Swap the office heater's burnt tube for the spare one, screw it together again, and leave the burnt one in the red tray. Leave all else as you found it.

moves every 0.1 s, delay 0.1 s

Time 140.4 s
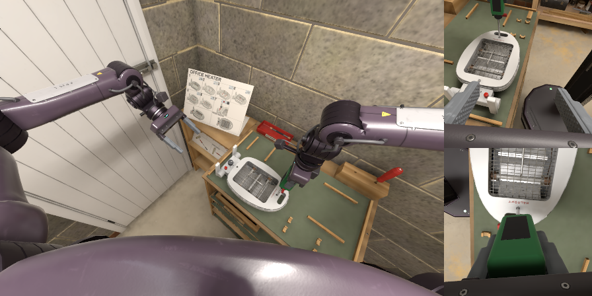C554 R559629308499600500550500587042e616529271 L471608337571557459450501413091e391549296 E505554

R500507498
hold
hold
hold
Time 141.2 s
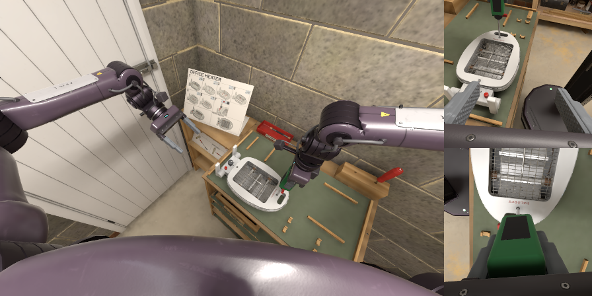C554 R559629308500600500548500588042e616529271 L471608337571557459450500413091e391549296 E505554

hold
hold
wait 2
R501503499500500501500
R501499499500498501500
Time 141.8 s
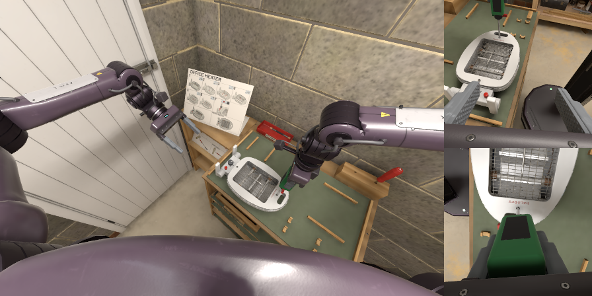C554 R559629308500600500548500588042e616529271 L471608337571557459450500413091e391549296 E505554

R501496499500498501500
R500493498
R500485498
R500479499
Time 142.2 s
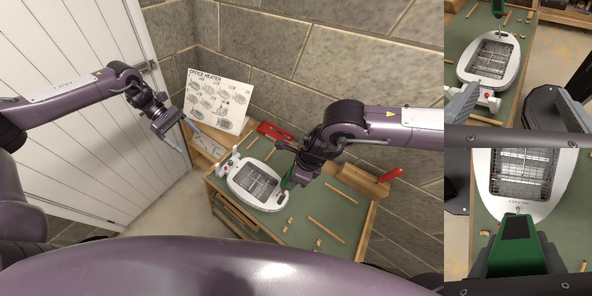C554 R559627307499600500547501589042e616529269 L471608336571557459450500413091e390549295 E505554

R507479506
R515481517
R526489530e498494500
R536496539e496496504
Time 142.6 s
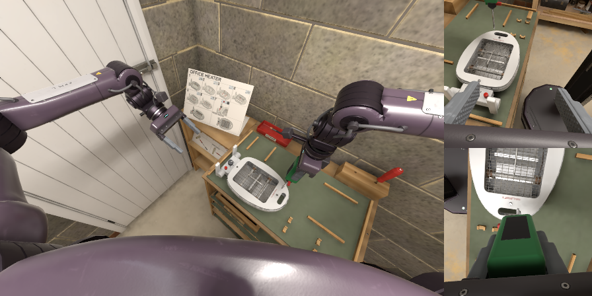C554 R564619314498600500546500589042e618527267 L471608336571557459450501413091e391549296 E505554

R541499542e495500508
R542499541501500499500e494500510
R545499536e494500510
R549498530e495501509
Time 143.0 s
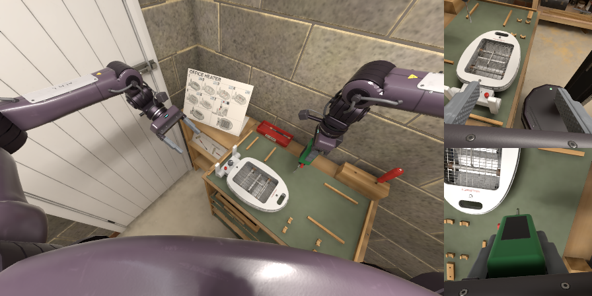C554 R582619332499600500546501589042e616526268 L471608336571557459450500413091e390549295 E505554

R554498521501502500500e498502505
R557499513501505500500e500504502
R559500504501506499500e503508499
R560500498500506499500e505511498
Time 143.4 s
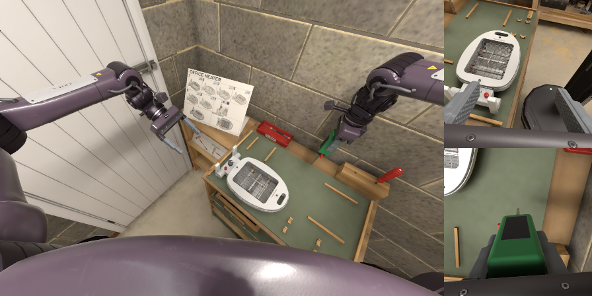C554 R606619341499600501550500586042e616527269 L471609336571557459450500413091e390549295 E505554

R560499493500506500500
R559499491500506500500
R558499491500506499500
R557499492500506499500
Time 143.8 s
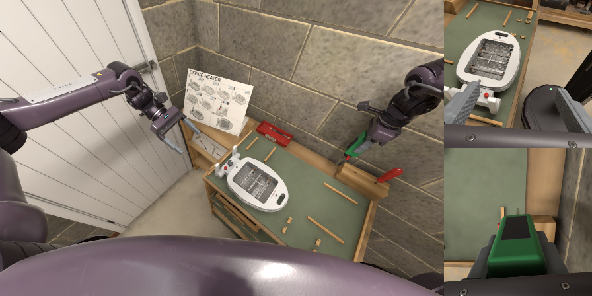C554 R633620338498600501558501581042e618532266 L470609336571558459450500413091e390549295 E505554

R553499492500505499500
R547499493501504499500
R534498495501503499500
R520498496500502499500
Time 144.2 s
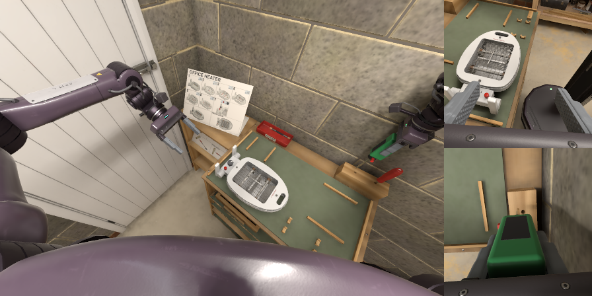C554 R656621335499600501564500577042e616535271 L470609336571558459450500413091e390549295 E505554

R508497497
hold
hold
hold
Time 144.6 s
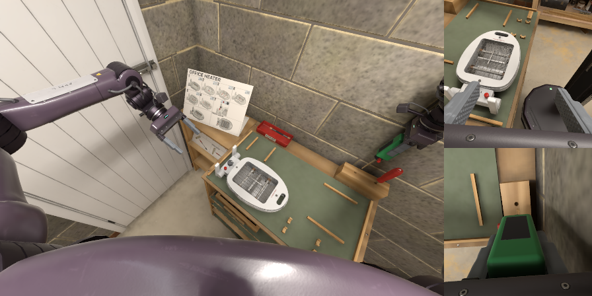C554 R660621335500600501564500576042e614538275 L470609336571557459450500413091e390549295 E505554

hold
hold
R496498498
hold
R496497497
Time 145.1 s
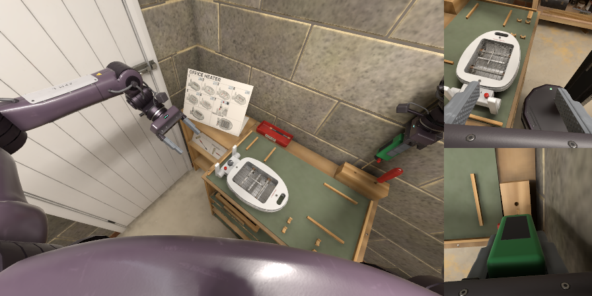C554 R660621335499600501565500576042e614538275 L470609336571558459450500413091e390549295 E505554

hold
hold
hold
R497505497500501500500
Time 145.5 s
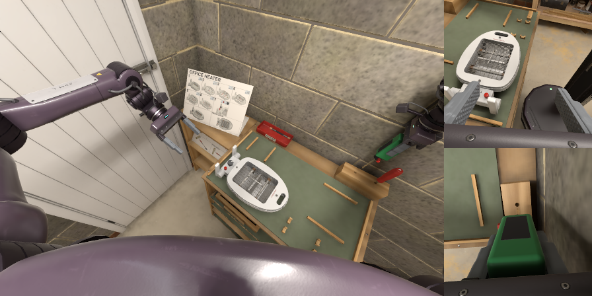C554 R660621335499600501565500576042e614537275 L470609336571558459450500413091e390549295 E505554

R496513497
R497517497500500501500
R497517498
R497516498e497516507
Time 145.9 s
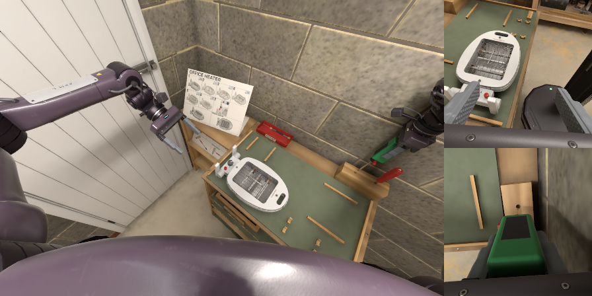C554 R659626335499600501565501576042e614540275 L470609336571558459450500413091e390549295 E505554

R497516497
R498519497
R497521498
R497522498
